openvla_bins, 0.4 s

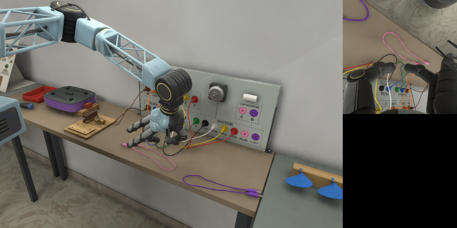R -32 103 907, -14 67 73, -99 -11 -9, 22, tips 0 -24 158, 30 116 165, 0 21 160, -30 125 157. Camera 601, 2 -89 -45

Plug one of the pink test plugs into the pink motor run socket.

109 120 144 146 78 107 36 128 128 128 128 130 126 128 128 128 128 128 128
